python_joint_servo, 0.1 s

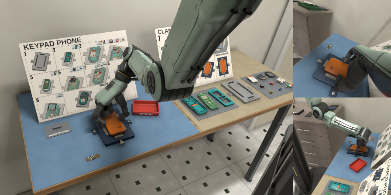R joints 39 19 59 33 -98 -96, 455 -170 29, -23 11 -97, 48 87 -2, 32, tips 22 22 132, 22 91 133, 8 54 76, -14 52 68. Torso joints 790. Camera -8 363 682, 41 -68 -60, -83 -56 7
arm.servo_j([0.680, 0.333, 1.038, 0.582, -1.714, -1.672])
arm.gripper.move(0.032)
arm.move_thumb(0.022, 0.022, 0.132)
arm.move_index(0.022, 0.091, 0.133)
arm.move_middle(0.008, 0.054, 0.076)
arm.move_ring(-0.014, 0.052, 0.068)
torso.move(0.790)

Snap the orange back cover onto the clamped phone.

arm.servo_j([0.680, 0.337, 1.021, 0.580, -1.703, -1.680])
arm.gripper.move(0.016)
arm.move_thumb(0.022, 0.032, 0.130)
arm.move_index(0.023, 0.081, 0.130)
arm.move_middle(0.008, 0.053, 0.076)
